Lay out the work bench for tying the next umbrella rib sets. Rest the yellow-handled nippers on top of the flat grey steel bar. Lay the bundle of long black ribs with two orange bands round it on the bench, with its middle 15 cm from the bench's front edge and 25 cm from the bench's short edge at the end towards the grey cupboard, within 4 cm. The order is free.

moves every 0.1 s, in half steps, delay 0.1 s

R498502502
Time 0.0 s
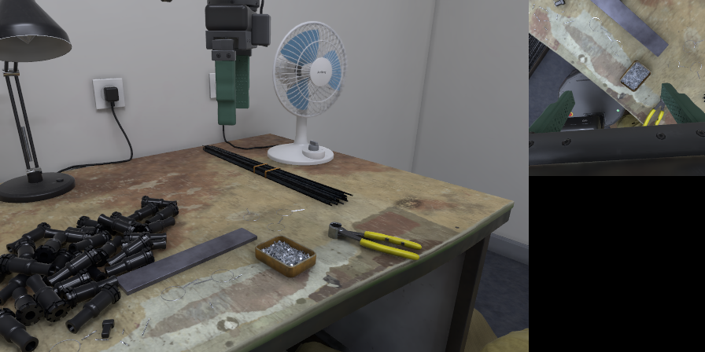C519 R493524378500600500510500600110e562442323

R508508506
R525518513500502500497
R547532524500506500500
R567542533500510500491
R580552538500512500500
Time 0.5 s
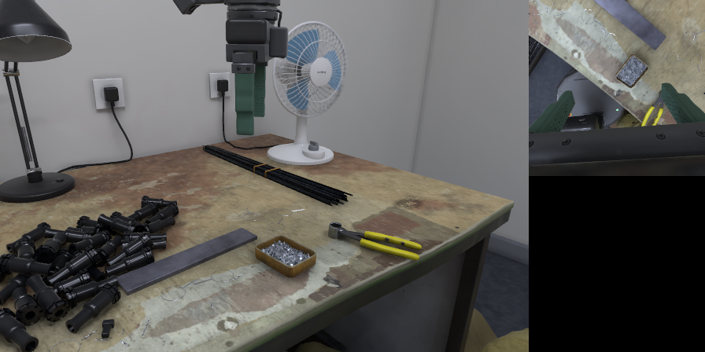C519 R502530383500600500514500599110e565441323

R586554540500514500484
R586554542500516498500
R586556542500516498493
R586558540500516498500
R586556540500516500494
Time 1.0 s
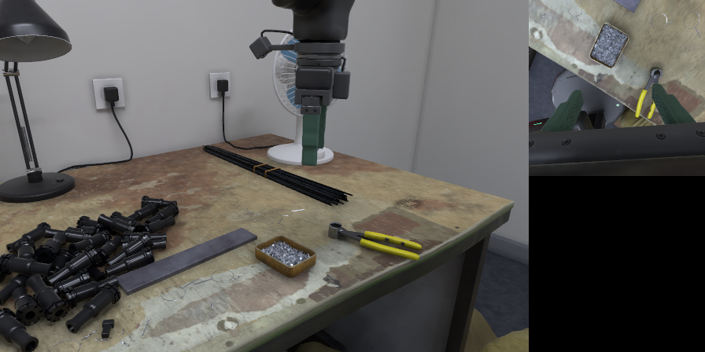C519 R526545393500600500528500596087e570441326

R584558540500516500500
R584562540500516498497
R578566538502516498500
R569570533502514498500
R549564524500510498500
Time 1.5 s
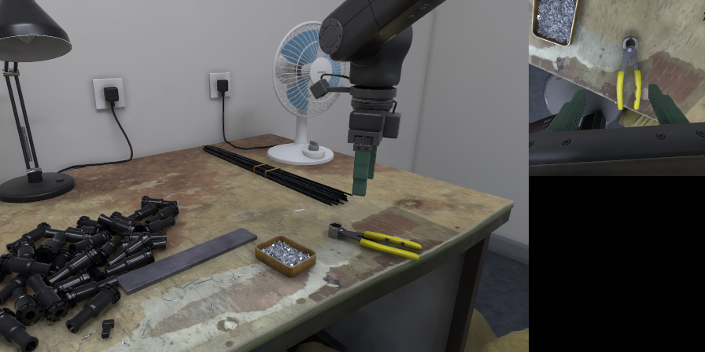C519 R546560402500600500540500592078e570442334

R527554515
R512534507500502500500
R502514502
hold
hold
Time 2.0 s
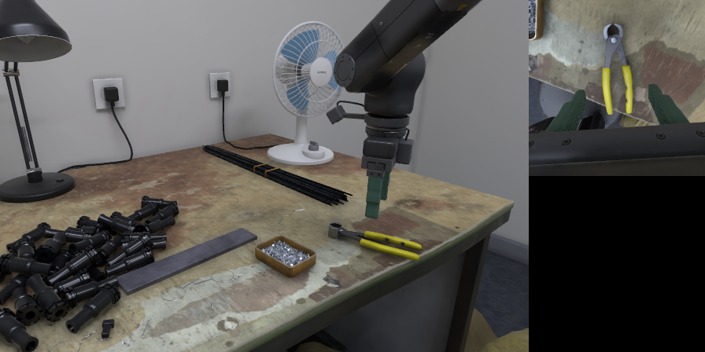C519 R552569404500600500544500590078e568445342

hold
hold
R498502502
R498504504
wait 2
R498504502
R498522502
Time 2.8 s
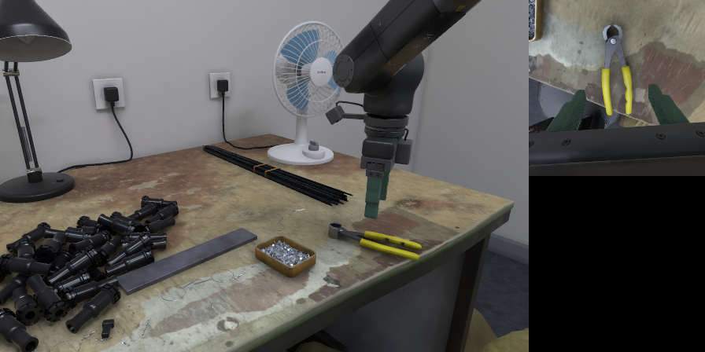C519 R552569405500600500544500590078e568445343

R498544502500502500500
R498564502
R498570502502502500500
R498560502
R498540502
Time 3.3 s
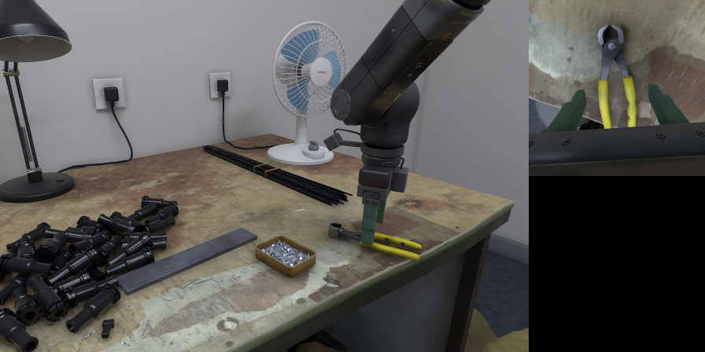C519 R552583405500600500545500589078e563449351

R498520502
hold
hold
R498502502500500500460
R498502502500500500460
R500502500500500500460
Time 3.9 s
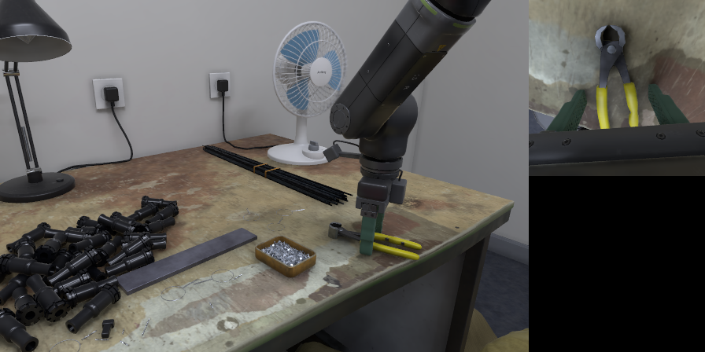C519 R551586405500600501545499589076e561451354

R500502500498500498460
R498502502498500498460
R498502504500500500490
R498500502500500500490
R498490502500500500490
R496474502
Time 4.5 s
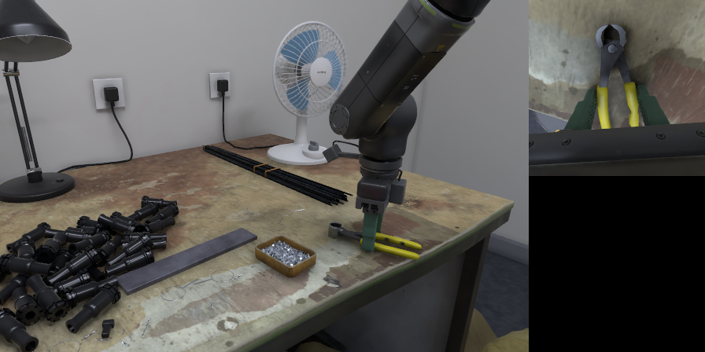C519 R551586405500600500545500589050e561451354

R492458500
R486450499
R482458499
R482470499
R488486499
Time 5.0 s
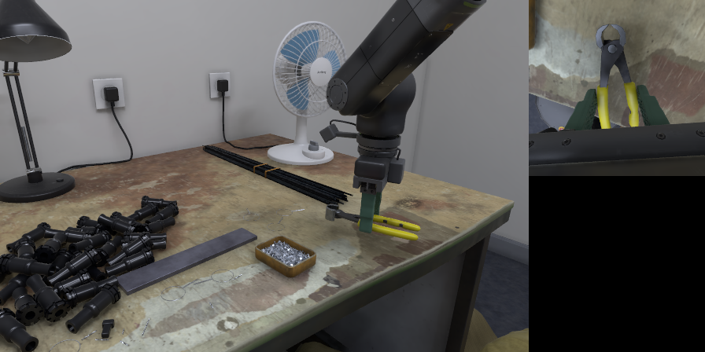C519 R549576404500600501545499589050e564447346

hold
hold
hold
R480500501500498500500
R460498498500494500500
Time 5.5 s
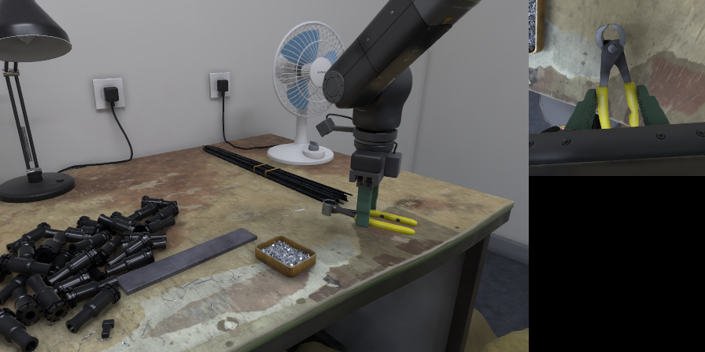C519 R546574404500600501544499590050e564447345

R442498495500482500500
R434498493500472500500
R430496495500466500500
R432496495498466500500
R434498495498466500500
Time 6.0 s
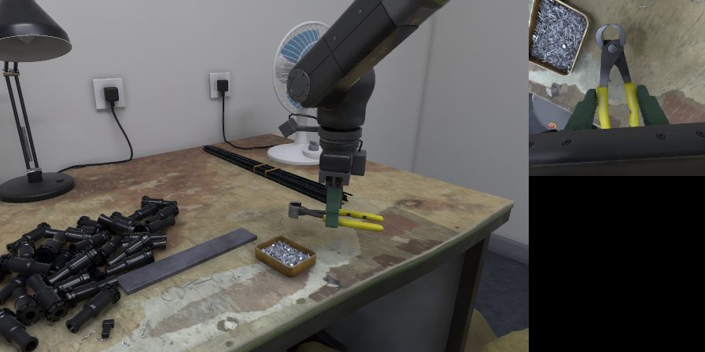C519 R530573402500600500521500598050e557449344

R434498495500464502500
R432496495500464502500
R432496495500466500500
R432498495500466500500
R434498495500466500500
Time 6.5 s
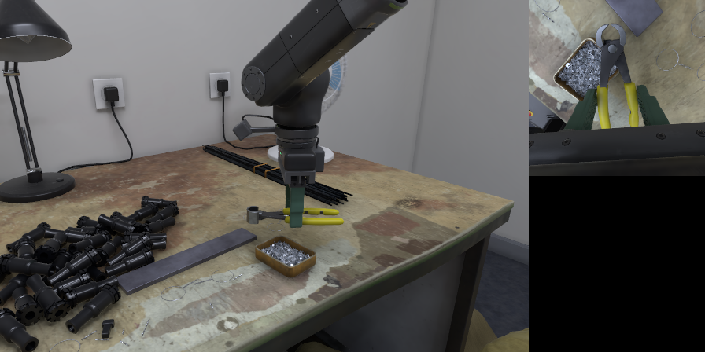C519 R512573400500600500488500599050e549451344

R434498495498466500500
R434498495498464500500
R434498495500464500500
R434498495500466500500
R432498495500466500500
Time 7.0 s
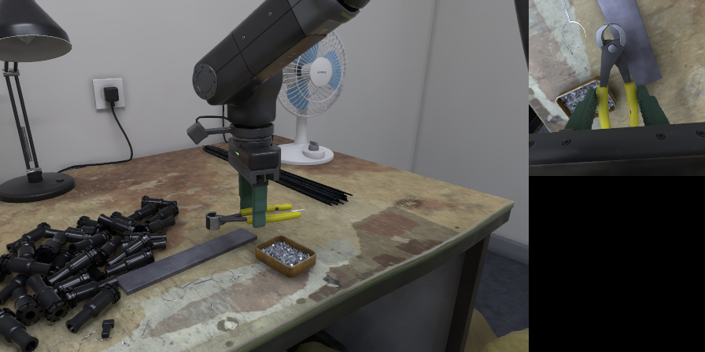C519 R494572398501600500457500590050e540455344

R434504495500466502500
R438518495500466502500
R442536495500470500500
R460548498500480500500
R480552499
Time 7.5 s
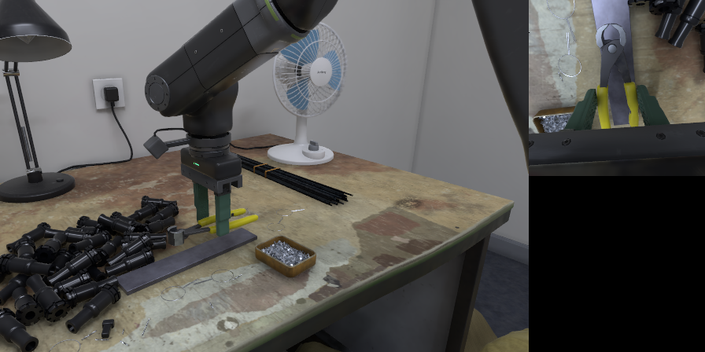C519 R479578397500600500433500575050e530462346

R494542500500498500500
R498528502
R500512502
R500504502
hold
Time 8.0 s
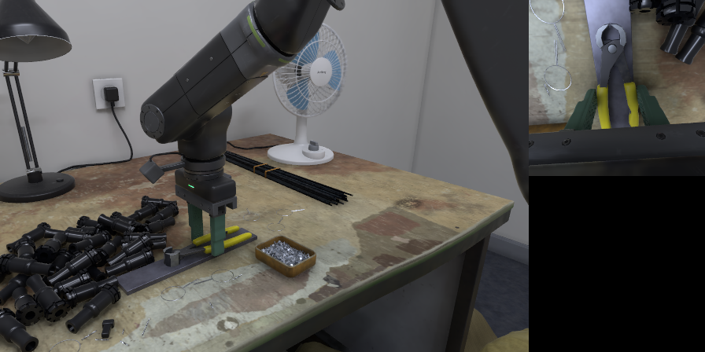C519 R479584396500600500433500574050e527465347

hold
R498504502498500500520
hold
R500504502500500500500
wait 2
R498502502
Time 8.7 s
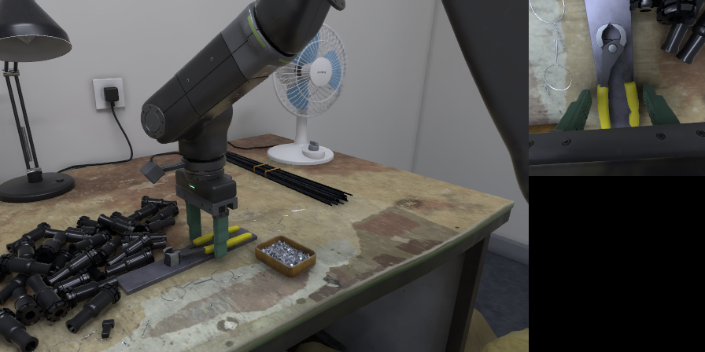C519 R479585396500600500433500574070e527465347

R498490502
R498472502
R500448504500502500500
R502424510498508502500
R509420522498516502500
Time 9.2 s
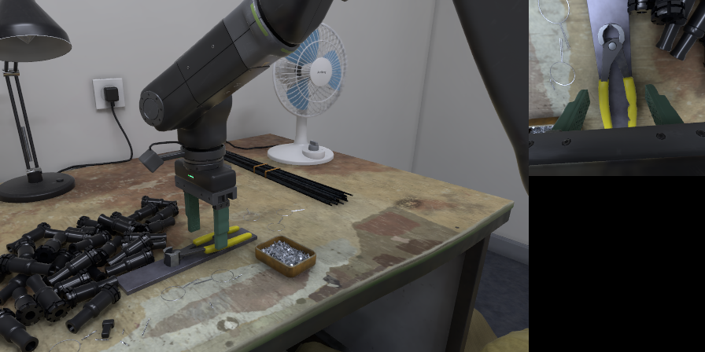C519 R479576397500600500434500575070e531461345

R516432539496526504500
R524456553496532506500
R527478563496534506500
R529494567496536506500
R529502569496536506500
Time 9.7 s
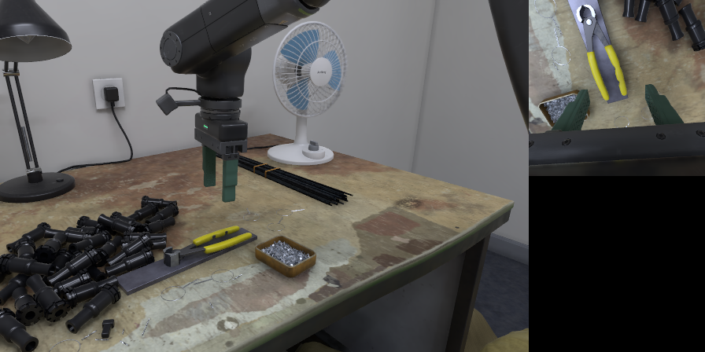C519 R485563409494600497456500590070e539459350

R529504569498534506500
R529504567498534506500
R529504567500536508503
R529506569500536508500
R529504569500534508506
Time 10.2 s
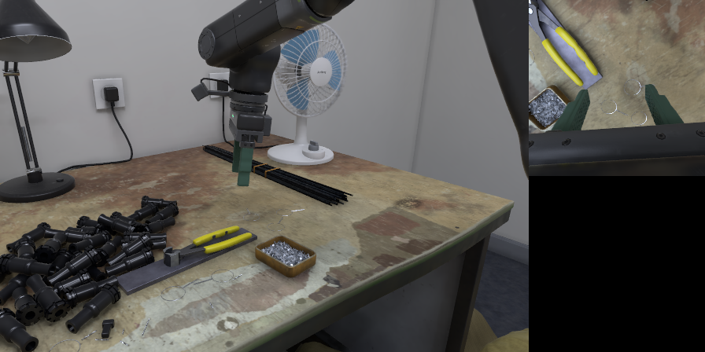C519 R493563427487599498488500599070e542462360

R529504569500534508500
R531504570500536506503
R529504571502536506500
R529504571502534508503
R531504570502534508500
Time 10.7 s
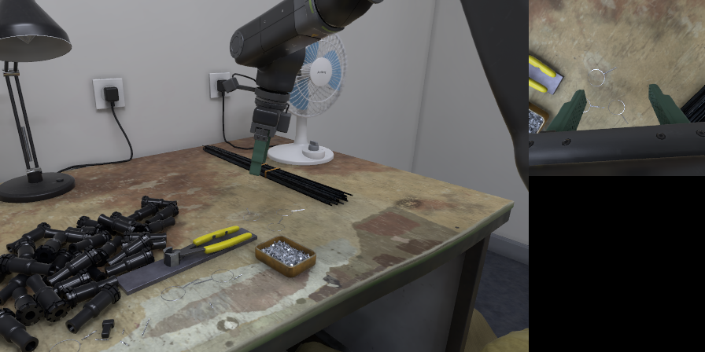C519 R500563444481598503517501598078e545465367

R531504570504536506503
R529504569504536506500
R529506571504534506503
R531504572504534506500
R531504572506536506500
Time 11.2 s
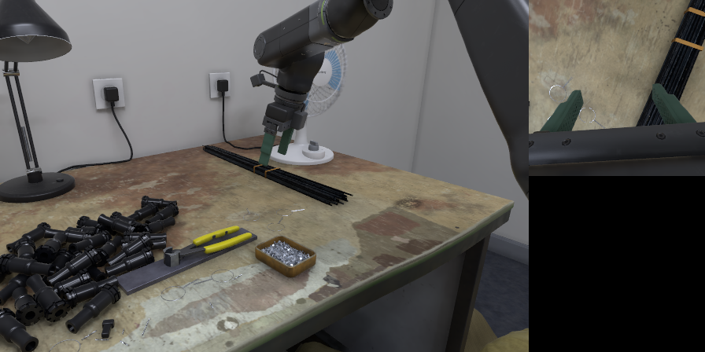C519 R510564465477596513551501586087e550471377

R531504572506536506500
R524508575506534504500
R514512581506530504500
R501516574504522504500
R491516556502512502500
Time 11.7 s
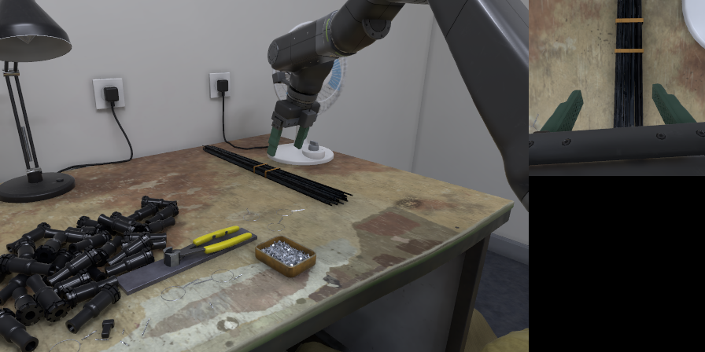C519 R516566485478594525574500567087e550481387

R487512531
R491506514
R496502504
hold
hold
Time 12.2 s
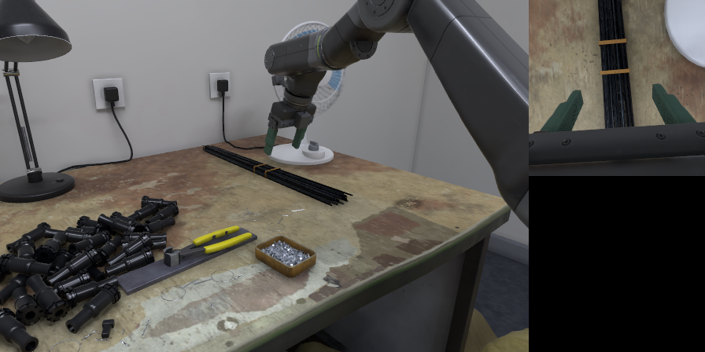C519 R514567491478594526577500564087e549485390

hold
R496516504500502500500
R492532508
R485550511
R483560513
R483562513
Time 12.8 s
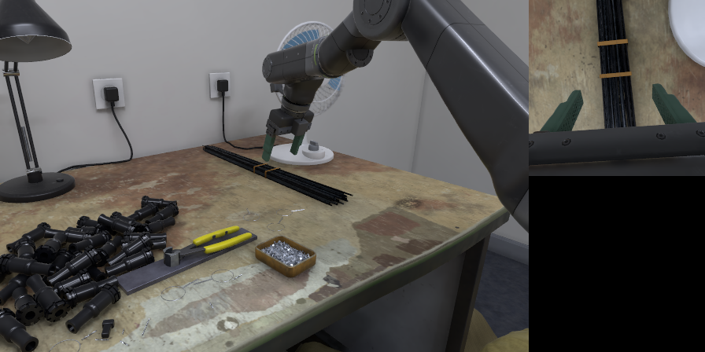C519 R512575492478594526577500564087e547491393

R485552515
R489538512
R494528508
R496514504
hold
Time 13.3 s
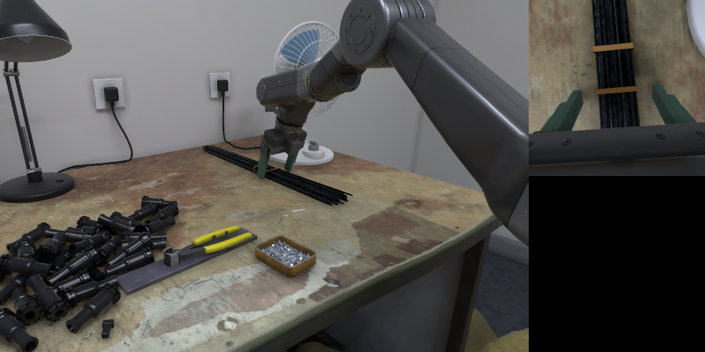C519 R510586495478594526577500564087e545498396

hold
R500500500500500498460
R500502500500500498460
R498502500500500500460
R498502502500500500460
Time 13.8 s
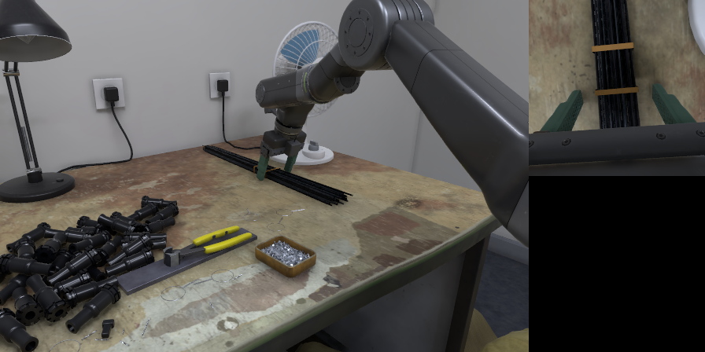C519 R510586495479594526577500564068e545498396

R498502502500500500460
R498502502500500500490
R498502502500500500490
R498502502500500500490
R498494500
R500482500
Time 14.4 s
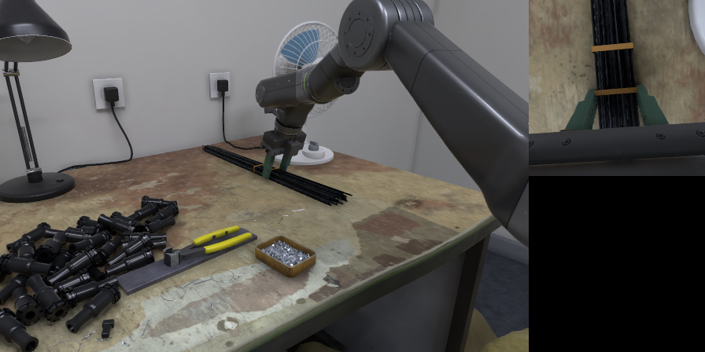C519 R510586495478594526577500564048e545498396

R502464498
R508450494
R510448490
R512458491
R508476492
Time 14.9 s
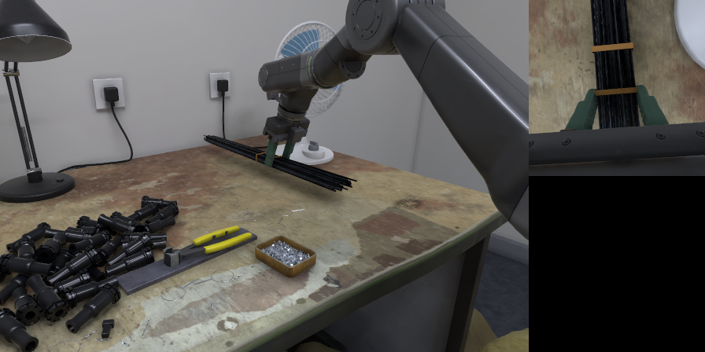C519 R512575493479594526577500564048e547491393

hold
hold
R498498500
R498498500502500500500
hold
hold
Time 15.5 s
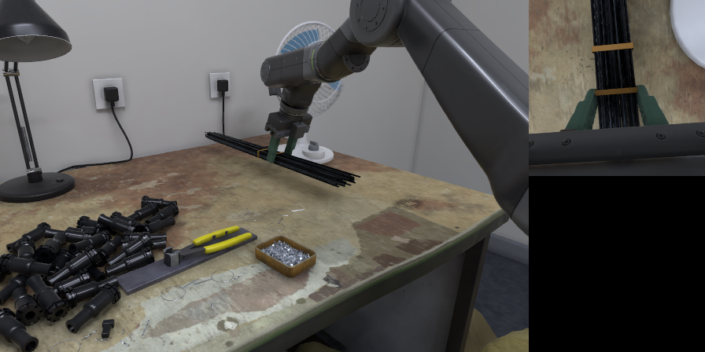C519 R512574493479594526577500564048e547489392

R517496489
R537496476500496500500
R562496461500488500500
R578498450500480500500
R591498444500476500500
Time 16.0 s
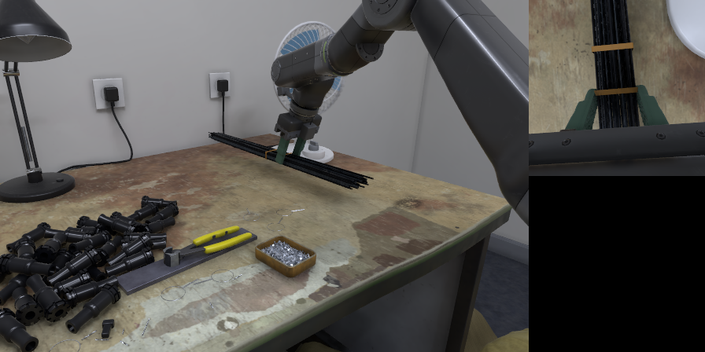C519 R522574486476594525572500569048e555479388

R593496440498474500500
R591498440498472498500
R591498440498472498500
R593498440498472500500
R595496438500472500500
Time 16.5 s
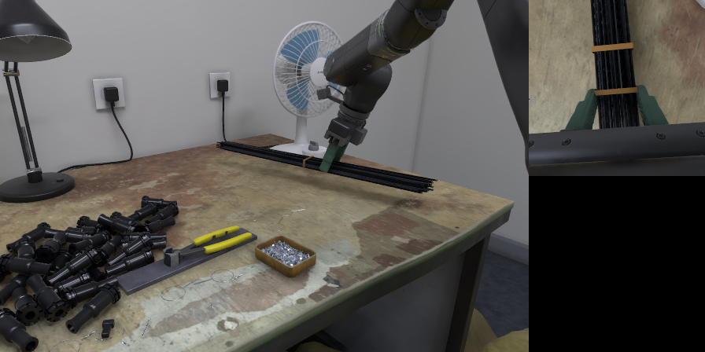C519 R547573470470594518551500586048e570467381

R593496440500474498500
R593498440498474498500
R593498440498472500500
R593500440500472500500
R589516444500476498500
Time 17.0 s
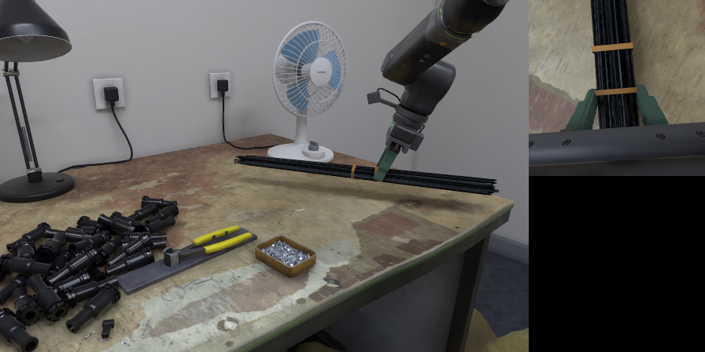C519 R573573454466594509526500597048e583460375

R580534450498482498500
R554548466498490500500
R527554483
R508546494
R500528500
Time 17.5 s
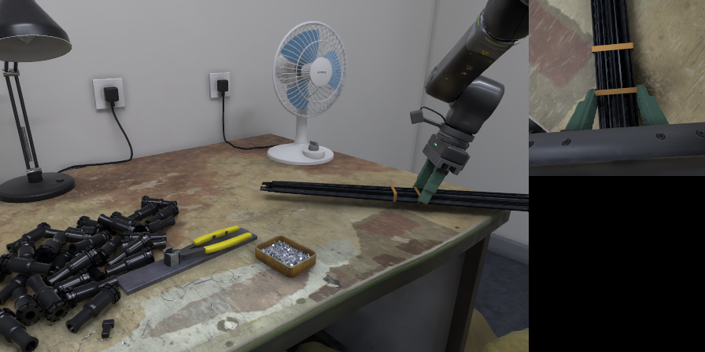C519 R588583444466594505514500599048e590463378

R498512502
hold
hold
R500498500
hold
hold
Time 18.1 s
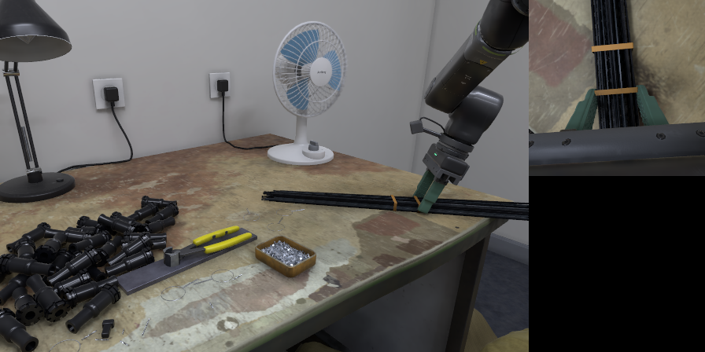C519 R588586444466594505514500599048e590464379

R498498502
R498502502500500500537
hold
hold
hold
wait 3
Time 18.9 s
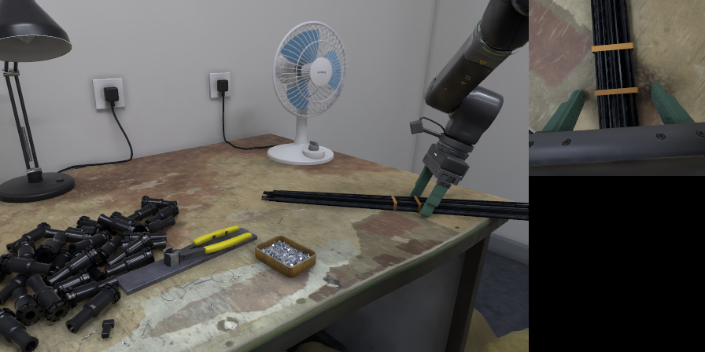C519 R588586444466594505514500599085e590464379

R502490500
R506474498500500500512
R512452499
R516432499500500500525
R516418499
R512416499
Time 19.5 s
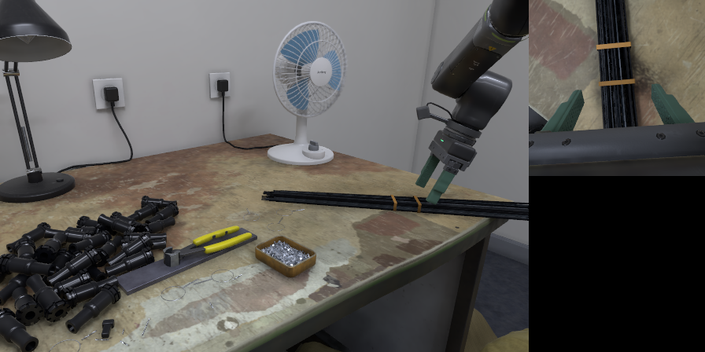C519 R591574444466594505514500599089e591458371

R508430500
R504452500
R500474502
hold
hold
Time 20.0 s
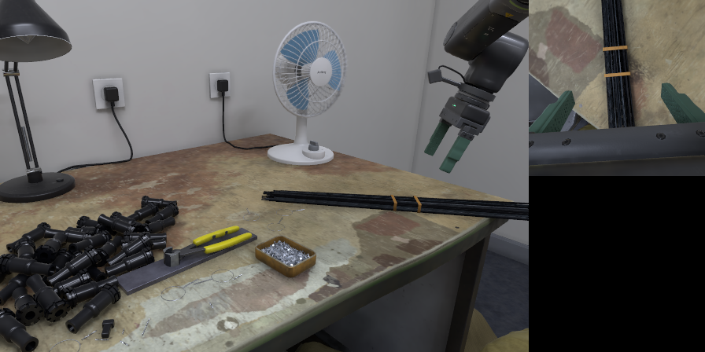C519 R593559444466594505514500599110e591454365

hold
hold
hold
hold
hold
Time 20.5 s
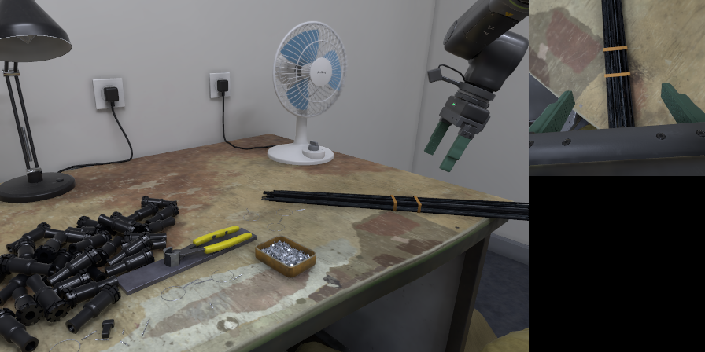C519 R593560444466594505514500599110e591454365

hold
hold
hold
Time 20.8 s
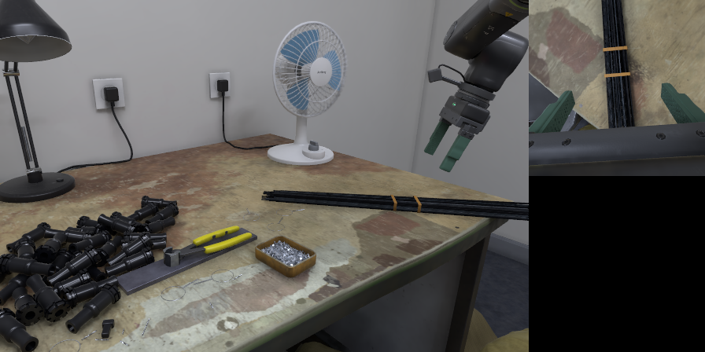C519 R593560444466594505514500599110e591454365

hold
hold
hold
hold
hold
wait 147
done
